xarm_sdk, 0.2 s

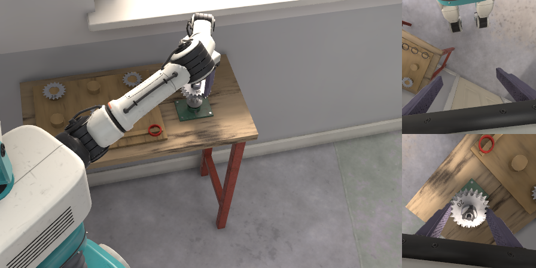R 96 -750 128, 0 1 -100, 100 -2 0, 83. L 371 -37 394, 0 0 -100, 0 100 0, 128. Camera -546 210 1403, 32 -51 -80, -79 -61 7
right.set_servo_cartesian([96.5, -749.5, 128.4, 179.8, -0.3, 88.7])
right.set_gripper_position(549)
left.set_servo_cartesian([370.7, -37.1, 394.4, -180.0, 0.0, -180.0])
left.set_gripper_position(850)

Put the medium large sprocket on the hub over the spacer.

right.set_servo_cartesian([96.5, -749.5, 125.1, 180.2, 0.0, 88.7])
right.set_gripper_position(622)
left.set_servo_cartesian([370.8, -37.2, 394.4, -180.0, 0.1, -180.0])
